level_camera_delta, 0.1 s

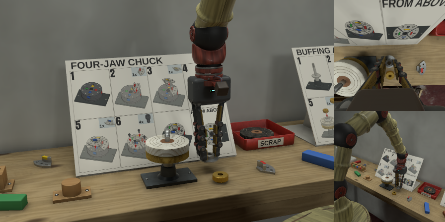R 94 326 843, 1 100 0, 96 0 28, 24. Camera 381, -1 26 97, 100 3 0

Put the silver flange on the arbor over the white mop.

R500451501500500500490
